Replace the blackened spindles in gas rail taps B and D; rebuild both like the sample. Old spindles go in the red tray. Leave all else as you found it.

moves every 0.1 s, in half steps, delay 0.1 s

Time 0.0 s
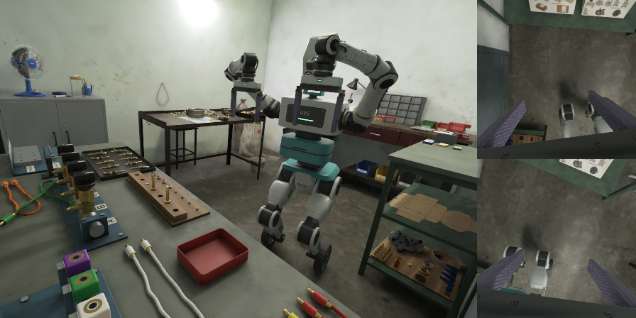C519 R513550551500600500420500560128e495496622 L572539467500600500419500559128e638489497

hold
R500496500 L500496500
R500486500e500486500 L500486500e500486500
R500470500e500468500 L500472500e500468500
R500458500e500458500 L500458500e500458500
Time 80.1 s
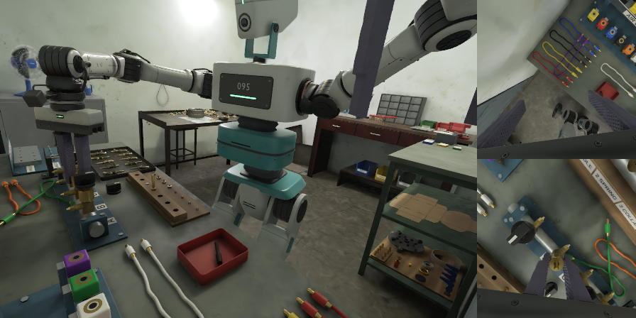C519 R411569386500600500402500517027e412501462 L553509321500600500400500500128e595469378

R500502500500616500500
R500502500500616500500
R500504500500616500500
R500504500500616500500
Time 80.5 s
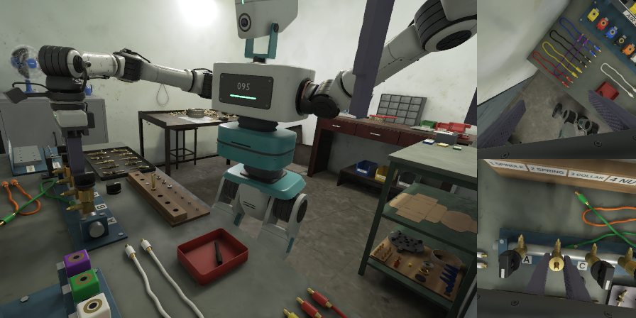C519 R411569387500600500445500584027e412500462 L553509321500600500400500500128e595469378

R500504500500616500500e502490501
R500504500500616500500
R501504498500616500500
R501504498500618500500
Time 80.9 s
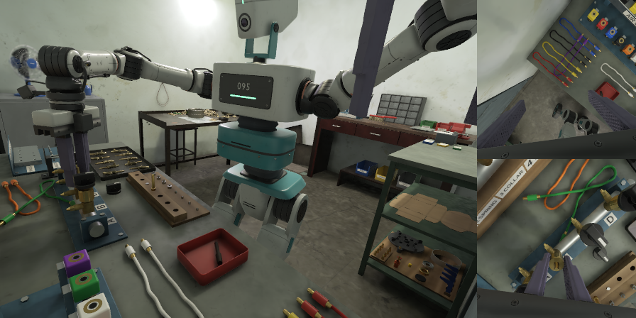C519 R411569387500600500530500595027e412499462 L553509321500600500400500500128e595469378

R501504498500618500500
R501502498500616500500
R501502498500616500500
R501502498500616500500e504486500
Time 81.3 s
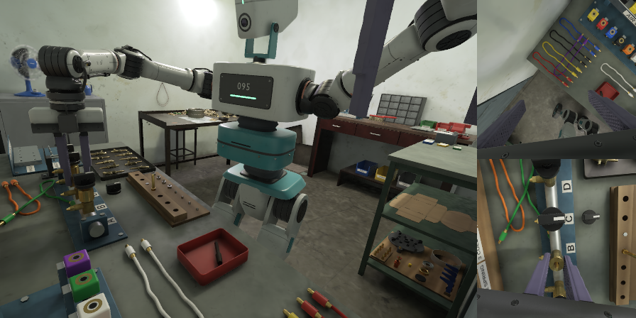C519 R411569387500600500593500537027e413498461 L553509322500600500400500500128e595469378

R501502498500616500500
R501502498500616500500
R501502498500616500500
R501502498500616500500
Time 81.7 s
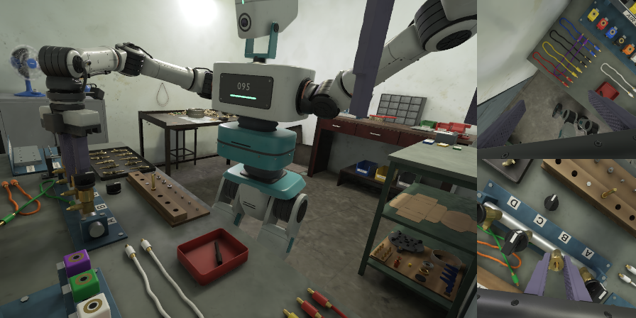C519 R411569387500600500587500451027e413495461 L553509321500600500400500500128e595469378

R501502498500618500500
R500502500500618500500
R500502500500616500500e507486494
R500502500500616500500
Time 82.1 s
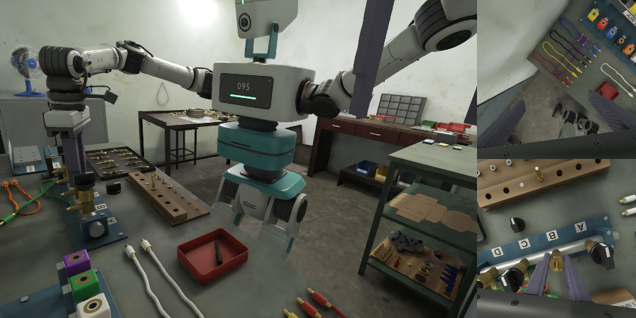C519 R411569387500600500517500401027e414493461 L553509321500600500400500500128e595469378

R500502500500616500500
R500502500500616500500
R500502500500616500500
R500502500500610500513
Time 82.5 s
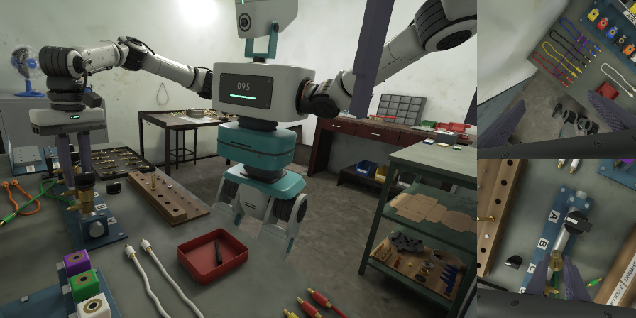C519 R411569386500600500435500424027e415490461 L553509321500600500400500500128e595469378

R500502500500574500500
R500502500500534500500
hold
R500502500500502500500
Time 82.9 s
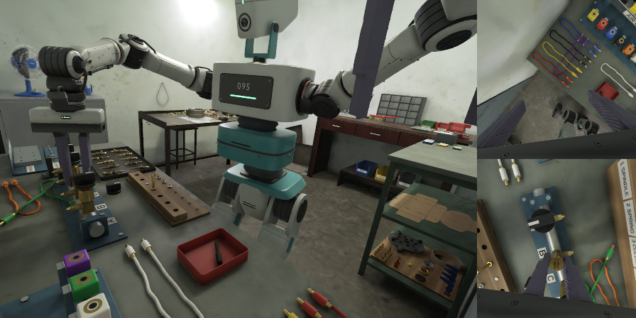C519 R411569386500600500404500472027e416489460 L553509321500600500400500500128e595469378

hold
hold
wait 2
R500498500500450500500
R500498500500402500500
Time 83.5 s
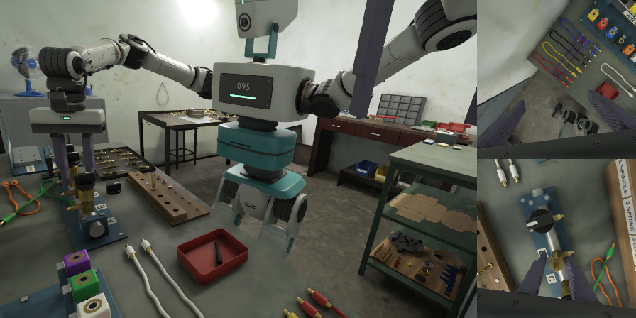C519 R411569386500600500404500473040e416489460 L553509321500600500400500500128e595469378

R500500500500386500500
R500502500500384500500e497506501
R500500500500384500500
R500498500500384500500
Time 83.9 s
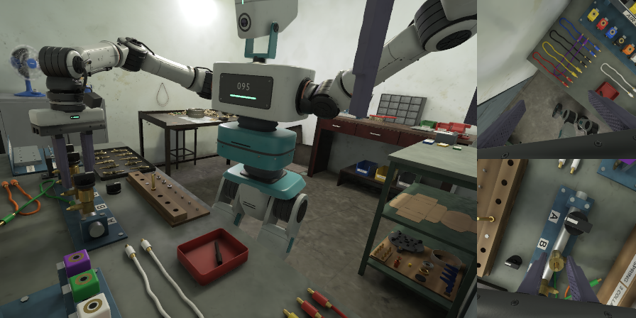C519 R411569387500600500453500412040e415491461 L553509321500600500400500500128e595469378

R500500500500384500500
R498500499500384500500
R500500500500386500500
R500500500500386500500
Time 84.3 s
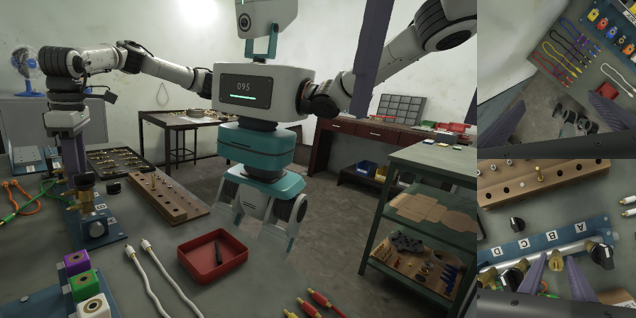C519 R411569386500600500539500408040e414494461 L553509321500600500400500500128e594469378

R500502500500384500500
R500502500500384500500
R500500500500384500500
R500500500500384500500e499500502
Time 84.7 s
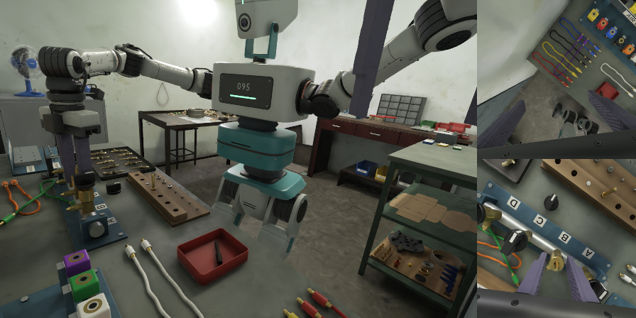C519 R411569386500600500596500471040e413496461 L553509321500600500400500500128e594469378

R500500500500384500500
R501500498500384500500
R500500500500384500500
R500500500500384500500
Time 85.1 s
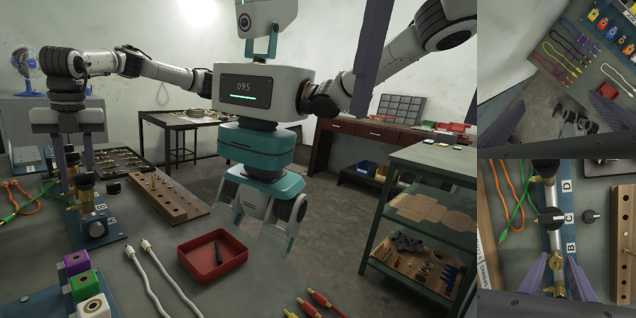C519 R411569386500600500583500556040e413497461 L553509321500600500400500500128e594469378

R500500500500384500500
R500500500501386498500
R500500500500386500500
R500500500500384500500
